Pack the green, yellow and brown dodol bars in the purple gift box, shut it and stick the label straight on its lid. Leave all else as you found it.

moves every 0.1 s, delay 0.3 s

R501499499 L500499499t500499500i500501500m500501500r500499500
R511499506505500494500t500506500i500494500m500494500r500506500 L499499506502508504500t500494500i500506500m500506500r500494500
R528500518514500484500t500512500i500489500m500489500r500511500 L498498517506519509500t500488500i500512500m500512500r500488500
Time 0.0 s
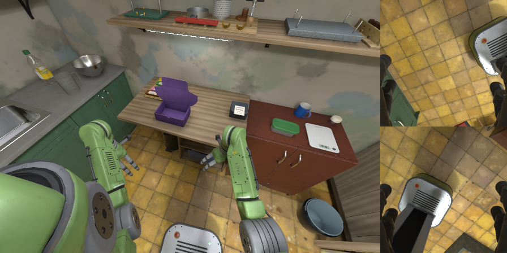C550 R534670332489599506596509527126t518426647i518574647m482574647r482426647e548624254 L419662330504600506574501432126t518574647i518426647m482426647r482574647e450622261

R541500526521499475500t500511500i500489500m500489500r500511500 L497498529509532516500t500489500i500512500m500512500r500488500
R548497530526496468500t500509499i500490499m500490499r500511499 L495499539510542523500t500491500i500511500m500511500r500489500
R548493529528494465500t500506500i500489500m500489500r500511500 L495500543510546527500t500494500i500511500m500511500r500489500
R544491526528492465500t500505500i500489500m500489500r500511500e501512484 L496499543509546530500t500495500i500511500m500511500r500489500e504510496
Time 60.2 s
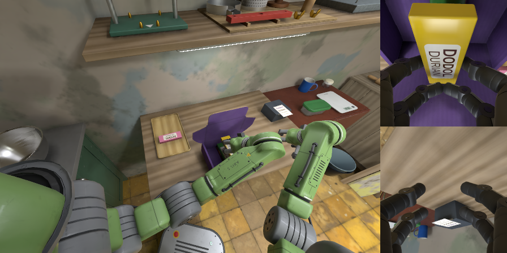C550 R616642347522585548409500541043t518470647i518529647m482529647r482470647e564620258 L546642343483581556404500470040t519527646i518470647m482493641r482507641e492616274

L496505503
L493511506
L494520506500501500500
L496526503
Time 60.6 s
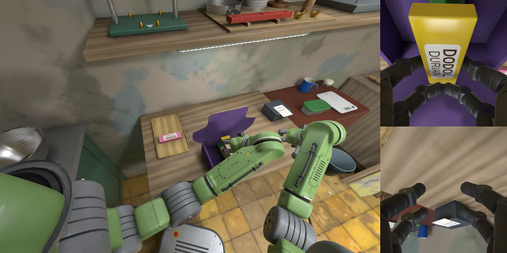C550 R616641347522585548409500541043t518470647i518529647m482529647r482470647e565620258 L546643343483581556404500471040t519527646i518470647m482493641r482507641e492616274

L497524501
L498518499
L499512498
L499507499
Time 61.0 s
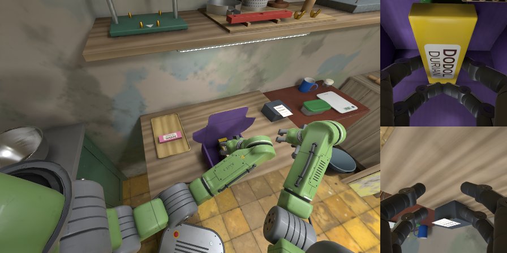C550 R616641347522585548409500541043t518470647i518529647m482529647r482470647e565620258 L544652346483581556404499471040t519527646i518470647m482493641r482507641e490619274

L499503499
hold
L499500499
hold
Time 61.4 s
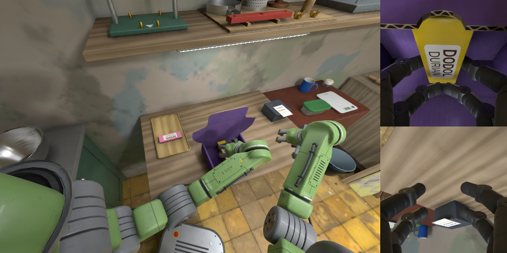C550 R616641347522585548409500541043t518470647i518529647m482529647r482470647e565620258 L544657346483581556404500471040t519527646i518470647m482493641r482507641e488621273

Lt500490497i500515496
L499500500499500500500t500497499i500505499m500501500r500499500
L499500500497500499500t500501500i500499500m500499500r500501500
L498499500496500499500t500501500i500499500
L498499500496500499500t500501500i500498500m500498500r500502500
L499499500496500498500t500502500i500498500m500497500r500503500
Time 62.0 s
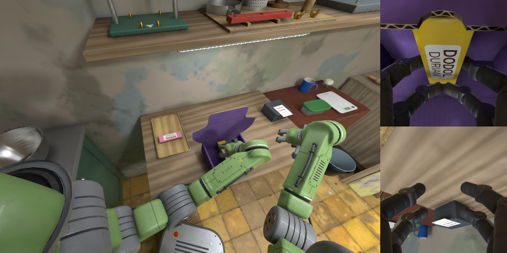C550 R616641348522585548409500541043t518470647i518529647m482529647r482470647e565620258 L544657346483582555404500471042t519528646i518470647m482493642r482507642e489621274

L499497500497500498500t500506500i500495500m500491502r500509502
L500489497499500500500t500509500i500492500m500479504r500521504
L501480494502500501500t500506500i500495500m500479504r500521504
L503471492505501502500t500501500i500499500m500483503r500517503
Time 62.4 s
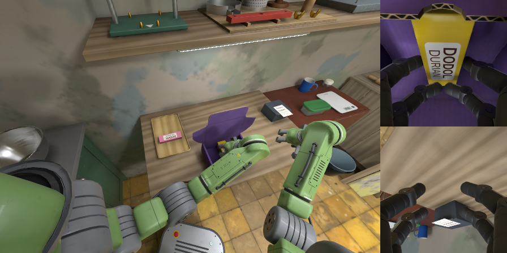C550 R616641347522585548409500541043t518470647i518529647m482529647r482470647e565620258 L544657346485585550404500471047t519530646i518467647m482490642r482510642e489620275

L503466491505504503500i500502500m500491501r500510501
L502469493503508505500i500503500m500495501r500505501
L500476496500512506500
L499481499498514507500i500502500e500498501
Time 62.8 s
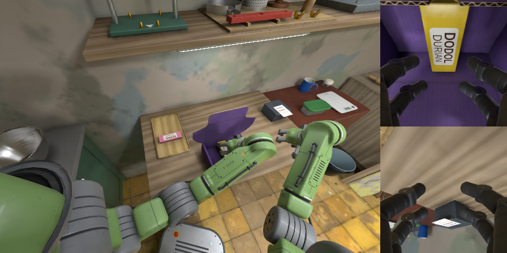C550 R616641347522585548409500541043t518470647i518529647m482529647r482470647e565620258 L545648344484583554404499473058t519536646i518462647m482469646r482531646e490618274

L498484500497515506500m500499500r500501500e500499502
L498487500498512505500e500498502
L499491499498509504500e500497502
L499494499499505502500e500498501
